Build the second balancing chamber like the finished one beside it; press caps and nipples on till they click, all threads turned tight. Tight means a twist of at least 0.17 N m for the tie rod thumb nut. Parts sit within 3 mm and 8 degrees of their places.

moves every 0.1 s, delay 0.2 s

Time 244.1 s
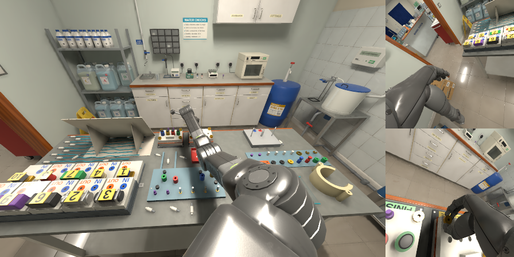C538 R497643434499600499542501591015t514532624i523563625m506561624r490540561l479540555e516605339 L361540177500600500574500433096t515512623i521394624m504394625r487393622l472396602e416546121 E452538

R500499501500507500500t501503499i500499500m500499500r500500501l501500500
R500499501500483500500t500499500i500501500m500501500l500500501
R501499501500471500500i500501500m500501500r500500502
R501499501500462500500t500498500i500502500m500502500l500500501
R501499501500452500500
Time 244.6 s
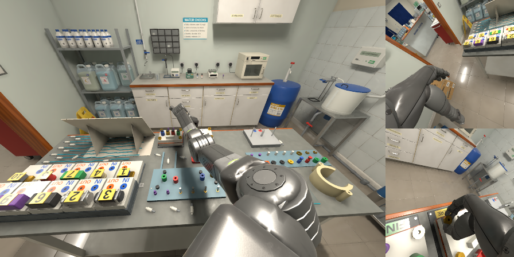C538 R497643434500600500565500576017t514531624i523563625m506562624r490541559l479540554e510598341 L361540177500600500574500433096t515512623i521394624m504394625r487393622l472396602e417546121 E452538

R500500500500445500500i500501500
R501500500500442500500i500499500
R501499501500443501500t501500500i500497501m500497501r500500506l500499505
R501499501500446501500
R501499501500462501500i500499500m500500501
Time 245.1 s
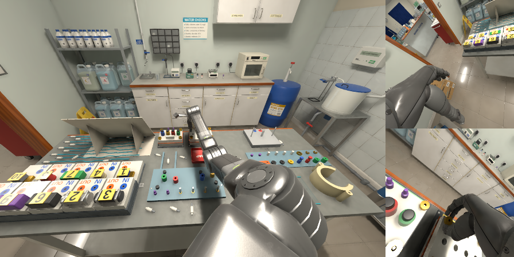C538 R496643433501600500484501599021t514529624i523565625m506564624r490541560l479540554e525608337 L361540177500600500574500433096t515512623i521394624m504394625r487393622l472396602e416546121 E452538

R500500500500502501500t500506499m500500499r500500501e498502499
R500500500499536500500t501511498i500498499m500498498r500500497l501501498e488518486
R499500499500552500500t501515496i500496498m500495497
R499499500500557500500r500500497l501501497
R499500501500559500500t503513496i499494498m499494498r500500497l501500498
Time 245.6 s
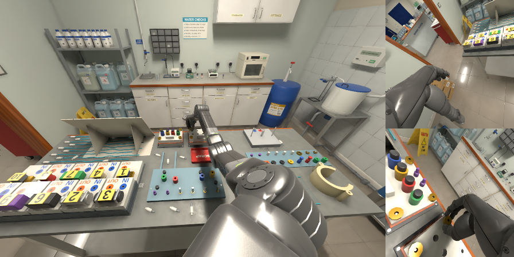C538 R497643433500600500458501591017t514530624i523563625m506562625r490540565l479539559e528606339 L361540177500600500574500433096t515512623i521394624m504394625r487393622l472396602e416546121 E452538

R499499501501557500500t503512497r500500497l500500498
R499499501501549499500r500500497l500500498
R500499501500539499500r500500497l500500498
R500499502500535499500t504512497m500496499
R500499501500518499500t502506498i499498499m500498499r500500499
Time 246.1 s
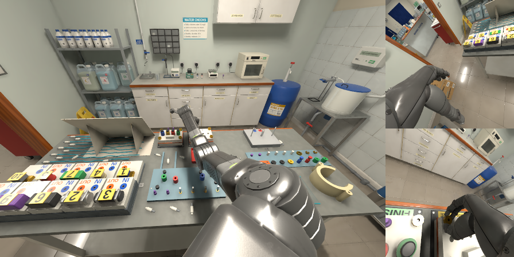C538 R497643434499600500550500587014t513532624i524562624m506561624r490540561l479540555e513603338 L361540177500600500574500433096t515512623i521394624m504394625r487393622l472396602e416546121 E452538

R500499501500492499500t501500500i500501500m500501500r500500502l500500501
R501499501500474500500t500499500i500501500r500500502
R501499501500466500500t500498500i500502500m500502500
R501500501500457500500
R501500500500447500500i500501500
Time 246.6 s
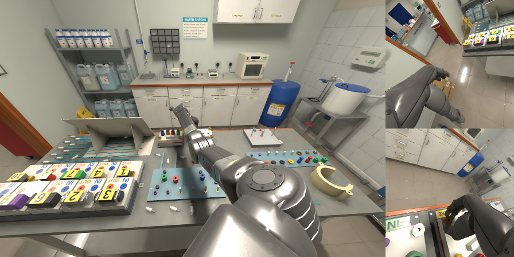C538 R497643434500600500559500581017t513530624i524563624m505562624r491540560l479540555e510600340 L361540177500600500574500433096t515512623i521394624m504394625r487393622l472396602e416546121 E452538

R501499500500443500500i500499500
R501499500500443501500t502503500i500500501m501498501r500500505l500499505
R501500501500444501500i500498501m501497501
R501500501500450501500t502500501i500497501
R501499501500486501500t500505499i500500499m500500499l500500501
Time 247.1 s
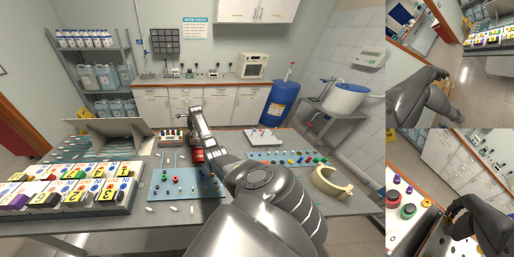C538 R496643434501600500473501596020t513529624i523564625m506564625r491540562l479539556e525608338 L361540177500600500574500433096t515512623i521394624m504394625r487393622l472396602e416546121 E452538

R500500500500527501500t500511497i500498499m500498498r499500498l501501498e491515489
R499501499500550500500t501515495i499496498m500496497r500500497
R499500500500558500500t502513496l501501497
R499500501500560500500t503513496i499494498m500495498r500500497
R499499501500559500500t503512497r500500497l500500498
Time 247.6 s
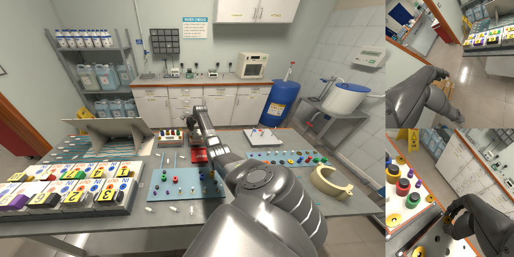C538 R497643433500600500469500595016t514531624i524562625m506561624r490540564l479540558e526608337 L361540177500600500574500433096t515512623i521394624m504394625r487393622l472396602e416546121 E452538

R499499501500551499500l500500498
R499499501500541499500r500500497l500500498
R499499502500535499500
R500499501500524499500t502508498i500497499m500497499r500500499
R500499501500500499500t501501500i500499500m500499500r500500501l500500501
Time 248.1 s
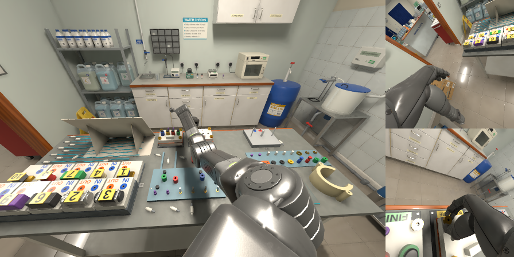C538 R497643433499600500558501581015t514532624i523562624m507561624r490540560l479540555e510601339 L361540177500600500574500433096t515512623i521394624m504394625r487393622l472396602e416546121 E452538

R500499501500478500500t501499500i500501500m500501500
R500499501500468500500t501499500i500502500m500502500
R500500501500459500500t500499500i500502500
R501500500500449500500
R501500500500444500500i500499500
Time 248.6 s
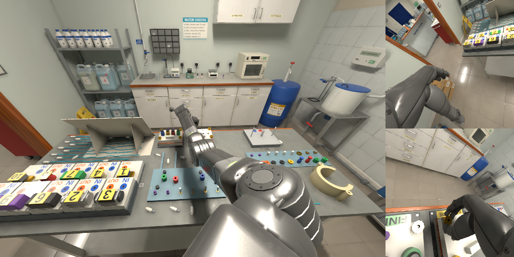C538 R497643434500600500552500585018t514530624i524563625m507563624r491540560l479540555e511602338 L361540177500600500574500433096t515512623i521394624m504394625r487393622l472396602e416546121 E452538

R501499500500443500500t501502500i500501501m500501501r500500506l500499505
R502499501500443501500t501501500i500497501
R501500501500445501500t501503499i500501500
R501499501500476501500t501508498i500498499m499497499r499500500l501500500
R501500500500519501500t501514496i499497498m499494497r500500497l501500497e492511492
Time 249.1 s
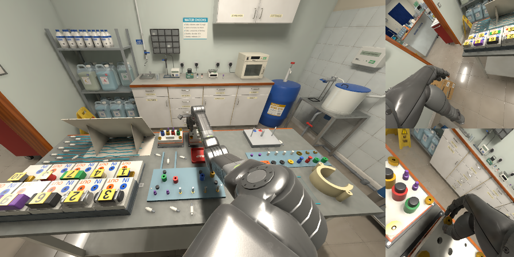C538 R496643434501600500459501591020t515530624i524564626m507565625r491540565l478539559e526607339 L361540177500600500574500433096t515512623i521394624m504394625r487393622l472396602e416546121 E452538

R500500500499547500500t500515496i499495499r500500497
R499499500500557500500i499496499m500496498r500500497
R499499501500558500500m500496499r500500497l501500497
R499499502500560500500t503512497i499495499m500495499
R500499502500554499500r500500497
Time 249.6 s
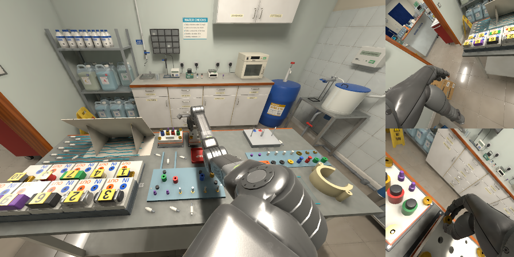C538 R497643433500600499485501599015t515533624i523563625m506562624r490540563l479539557e522609337 L361540177500600500574500433096t515512623i521394624m504394625r487393622l472396602e416546121 E452538

R500499501501543499500t504513496r500500497l500500498
R500499501500537499500
R501499501500532499500
R501499501500520499500i499495498r499501498l500501498
hold
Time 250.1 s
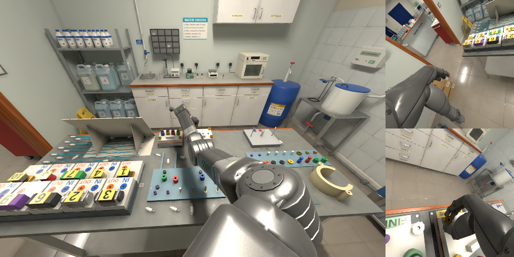C538 R497643434499600500565501576015t515533624i523562625m506562625r491540559l479539553e507598340 L361540177500600500574500433096t515512623i521394624m504394625r487393622l472396602e416546121 E452538

hold
R501499501500499500500t504512496r500501499
R501499501500488500500t502506498i500498499m500498499r500501500
R501499501500475500500t499500500i500500501m500501500r500500501
R501499501500468500500t499499500i500501500r500499501
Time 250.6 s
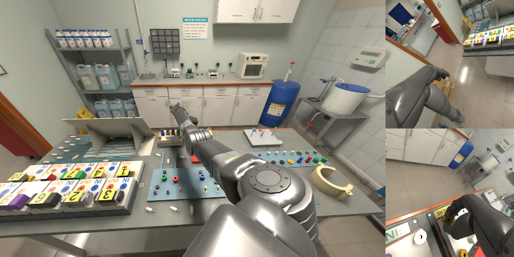C538 R497643434500600500577500564015t515533624i523562625m506562625r490541557l479540552e505591343 L361540177500600500574500433096t515512623i521394624m504394625r487393622l472396602e417546121 E452538

R501499501500462500500t499499500i500502500m500502500
R501500501500453500500t500499500i500502500m500502500
R501500500500446500500t500499500
R502500500500443500500i500499500
R502499501500442500500i500496500m501496500r500500509l500499508
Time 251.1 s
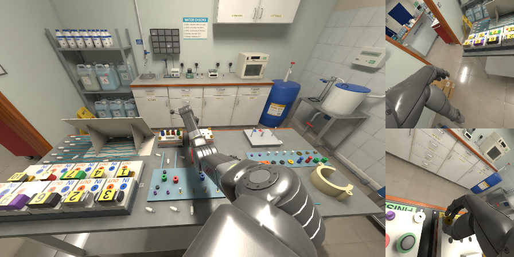C538 R496643434500600499525500597020t515530624i523564625m506564625r490540557l479540552e514607336 L361540177500600500574500433096t515512623i521394624m504394625r487393622l472396602e417546121 E452538

R502500501500443501500t500506499i500498500m501499500r500500508
R501500501500464501500t501511497i500497499m500497499r500501504l500500504
R501500501500506501500t501516496i499496498m500496498r500500497l501501498
R499500500499540500500t501514496r500500497
R499500500500555500500t501514496i499495498m500497499r500500497l501501498
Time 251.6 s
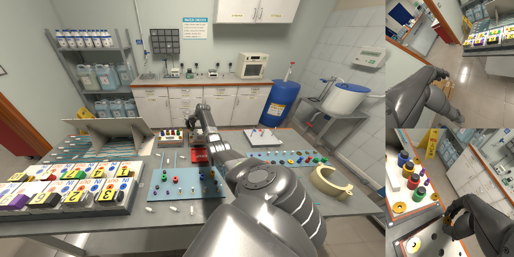C538 R497643434501600500438500579018t516530624i524563625m506563625r490540565l478539558e527604341 L361540177500600500574500433096t515512623i521394624m504394625r487393622l472396602e416546121 E452538

R499500501500558500500r500500497l500500498
R499500501500560500500i499494499l500500498
R499499501500556500500r500501497l500500498
R500499501501547499500t504513497m500496499l500501498
R500499502501538499500
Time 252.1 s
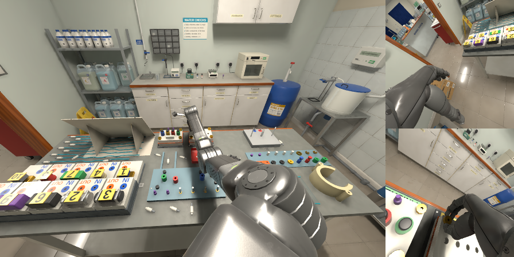C538 R497643434500600499521501598015t514532624i523562624m506562624r490540560l479540554e516608336 L361540177500600500574500433096t515512623i521394624m504394625r487393622l472396602e416546121 E452538

R500499502500533499500t504511497i499495498r500501499l500500499
R500500501500513499500t501505498i500498499m500499499r500500499
R501500501500488500500t500500499i500501500m500501500r500500501l500499501
R501499501500472500500t500499500i500501500m500502500r500499501l500500501
R501499501500464500500t500499500i500502500m500502500
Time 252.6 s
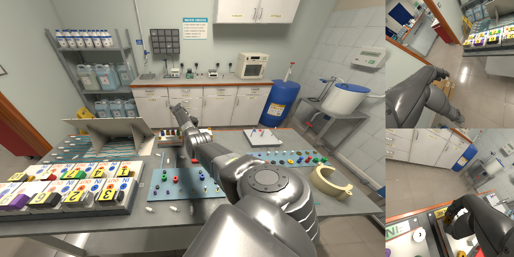C538 R497643434500600500572500569016t513531624i523562625m506562624r490541557l478541552e506594342 L361541177500600500574500433096t515512623i521394624m504394625r487393622l472396602e417546121 E452538

R501500500500455500500t500499500i500502500m500502500
R501500500500446500500
R501500500500442500500
R502500500500442500500t501500500i500497500m500497501r500500508l501499507
R502500501500444500500
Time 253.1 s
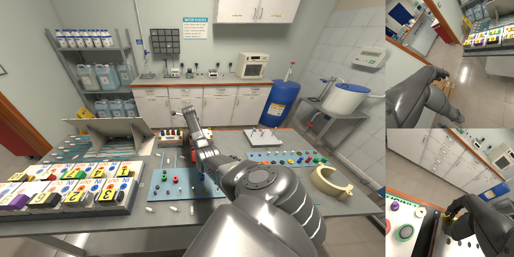C538 R496643434500600500510500600021t514529624i523565625m506565624r491540559l478541553e517609336 L361540177500600500574500433096t515512623i521394624m504394625r487393622l472396602e417546121 E452538

R501500501500458501500i500499500m500499500
R500500500500497501500t501507499i500499500m500500499r499500501l500500501
R500500499499535500500t501513497i500497499m500498498r500500497l500500497
R499500499500554500500t501516496i500495498m500496498r500500497
R499500500500557500500i499495498r500500497
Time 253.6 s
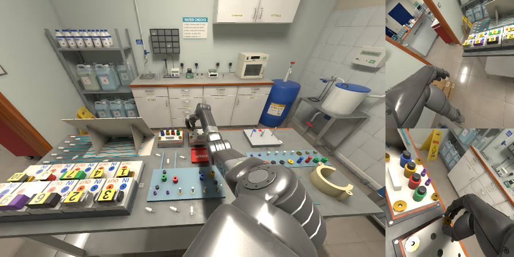C538 R497643434500600500442500582019t515528624i523563625m506563625r490540566l479539560e527604340 L361540177500600500574500433096t515512623i521394624m504394625r487393622l472396602e416546120 E452538

R499500501500559500500t503513497i499494499m500495499r500500497l501501498
R499499502500557500500t504512497i499494499l501501498
R499499501501549499500t505512497r500500497l501501498
R500499501501539499500t505513496r500500497l500500498
R500500502500535499500t505512496
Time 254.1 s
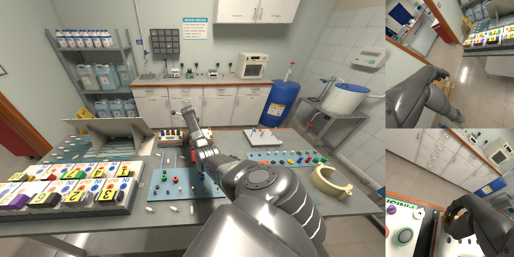C538 R497643434499600499536501593015t512532624i524562625m506562624r490540561l479540556e513606337 L361540177500600500574500433096t515512623i521394624m504394625r487393622l472396602e416546121 E452538

R500500501500517499500t502506498i499498499m500498499r500500499
R500499501500492499500t500500501i500501500m500501500r500500502l500500501
R500499501500474500500t500499500i500501500r500500502
R501500501500465500500t500499500i500502500m500502500
R501500500500457500500t500498499i500503500m500502500
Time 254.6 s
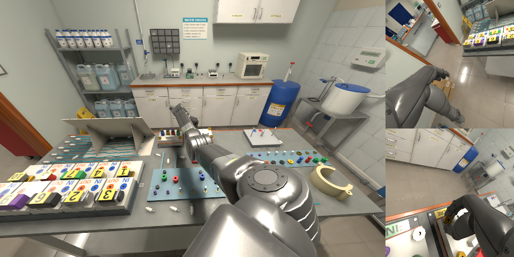C538 R497643434500600500568500573016t512531624i524562625m506562625r491540559l479540554e507597341 L361541177500600500574500433096t515512623i521394624m504394625r487393622l472396602e417546121 E452538

R501500500500448500500m500502500
R502500501500443500500
R502500501500443500500t503503501i500497501m500498501r500500505l500499505
R501499501500444500500t503504501m500496501
R501499500500452501500t502500500i500498500m500498500
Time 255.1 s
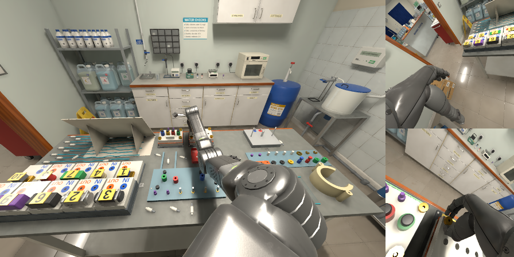C538 R496643434500600500493500600022t512528624i524565625m506566625r491540561l479540555e520609336 L361540177500600500574500433096t515512623i521394624m504394625r487393622l472396602e416546121 E452538

R501500501500488501500t501504499m500500499l500500501
R500501501499528501500i500498500m500499500e489514489
R499501499499551500500t500505499i500497499m500498499
R499500499500558500500t501510498i499494499m500495499r500500498l500500498
R498500500500559500500t503515496i499492497m499494497r500500497l501500497
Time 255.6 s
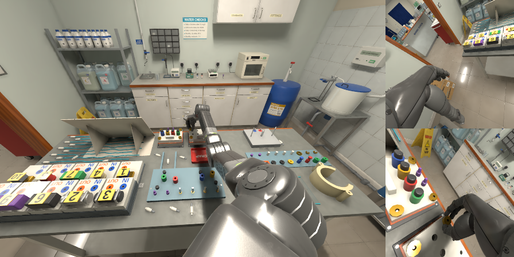C538 R497643434500600500453500588019t515529624i524563626m506563625r491540566l478539560e525606339 L361540177500600500574500433096t515512623i521394624m504394625r487393622l472396602e416546121 E452538

R498499501500558500500m499494498
R499499501500550499500t504514496i499492497m500494498r500500497l501501497
R499499501501540499500r500500497
R499499501500536499500i498493498l500500498
R499499501500522499500t503508498i499496499m500497499r500500499
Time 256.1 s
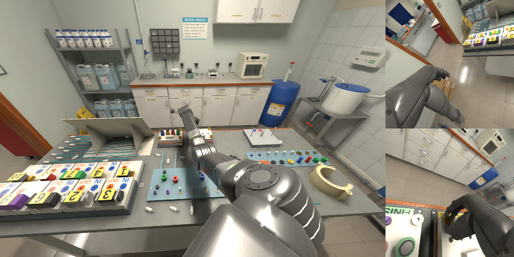C538 R497643434499600500548501588014t512531624i524560625m506561625r491540562l479540556e510604338 L361540177500600500574500433096t515512623i521394624m504394625r487393622l472396602e416546121 E452538

R499499501500496499500t500501500i500499500m499500500r500500501l500500501
R500499501500477500500t500499500i500501500m499501500r500500502
R500499501500467500500t500498500m500501500
R500500500500458500500t500498500i500502500m500502500
R501500500500449500500t500498500i500502500m500502500
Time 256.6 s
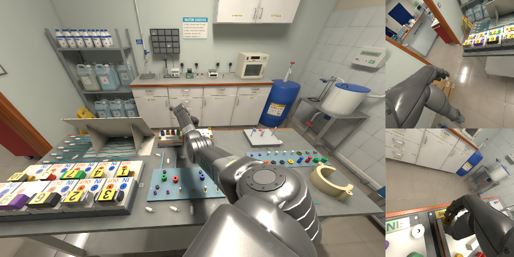C538 R497643434500600500561500579017t512530624i524562626m506562625r491540561l479540555e508600339 L361540177500600500574500433096t515512623i521394624m504394625r487393622l472396602e416546121 E452538

R501500500500444500500m500502499
R501499500500442500500t503503500i500498500m501500500r499500504l500499504
R501499501500443500500t503505500i499497500m500498500
R501500501500447501500t502502500i500498500m500500501
R501500501500481501500t501502500i500499500
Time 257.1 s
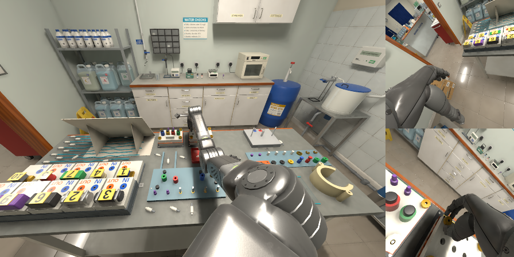C538 R496643434501600500477500597021t513528624i524564626m506564625r491540563l479540557e521609337 L361540177500600500574500433096t515512623i521394624m504394625r487393622l472396602e416546121 E452538

R501500501500522501500t500508498i500497499m500498499r500501499l500500499
R499501499499548500500t500514496i499494498m500495498r500500497l501500497
R499500499499556500500t501515495i499493497m500494497
R500500501500559500500t503514496i498492498m500495498r500500497l501501497
R500500501500559500500t504513496r500500497l501500497
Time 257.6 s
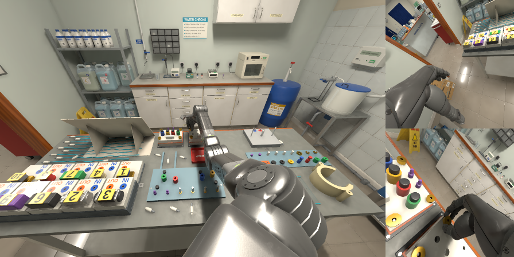C538 R497643434500600500468500595015t514531624i524561625m506562625r490540565l479539559e523608337 L361540177500600500574500433096t515512623i521394624m504394625r487393622l472396602e416546121 E452538

R500499501500552499500i498492498
R500499501500543499500t505513496r500500497l500500498
R500499501500537499500
R500499501500530499500r500501497l500500498
R501499501500518499500
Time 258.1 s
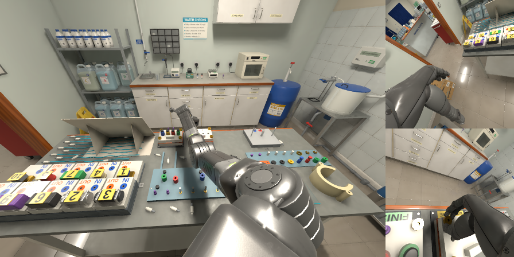C538 R497643434499600500557501582014t514532624i524560625m506562624r490540561l479539554e509601339 L361540177500600500574500433096t515512623i521394624m504394625r487393622l472396602e416546121 E452538

R501499500r500501498l500501498
hold
hold
R500500501499493500500t503509498i499495498m500497499
R500500501499485500500t501502500i500499500m500499500
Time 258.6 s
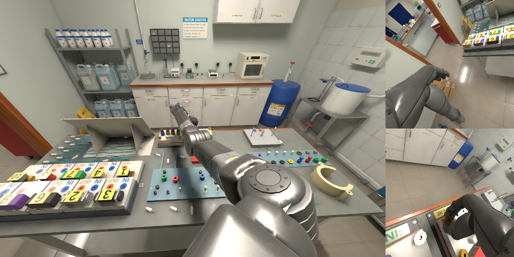C538 R497643434500600501578500563014t514532624i524561625m506561624r490541557l478540552e505591343 L361540177500600500574500433096t515512623i521394624m504394625r487393622l472396602e416546121 E452538

R500500501500472500500t500499500i500501500m500501500l500499500
R500501500500462500500t500499500i500502500m500502500
R500501500500454500500t500499500i500502500m500503500
R501500500500450500500t500498500i500503500m500502500
R502500501500447500500i500502500m500502500
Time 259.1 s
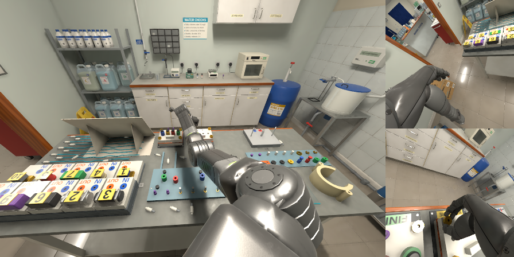C538 R497643434500600500550500587018t514530624i524562626m506563625r490541557l478540552e510603338 L361540177500600500574500433096t515512623i521394624m504394625r487393622l472396602e416546121 E452538

R502500501500447500500t501500500i500499500m500501501r500499503l501500502
R502500501500447501500t501502500i500499500m500499501r500499509l501499508
R501500500499447501500t501506499i499497499m500498500r500500508l501500507
R501499500500474501500t501511497i499495498m500496498r500501503l500500503
R501499501500515501500t500515496i499494498m500495497r500500497l501500498
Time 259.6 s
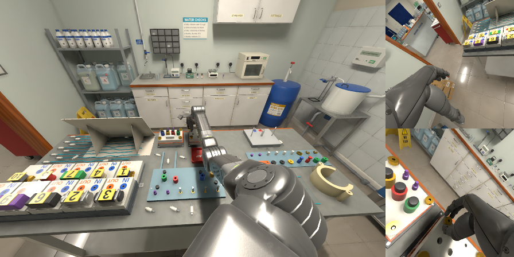C538 R496643434501600500459500591021t515529624i524563626m506566626r490540561l479539554e524607338 L361540177500600500574500433096t515512623i521394624m504394625r487393622l472396602e416546121 E452538

R500501501500545500500r500500497l501500497
R500500501500556500500t501514496i499494499m500497499r500500497
R500500501500559500500r500500497l500500498
R500500502500560500500m500496499l500500498
R501500502500554499500t503513496i499494498m500495498r500500497l500500498
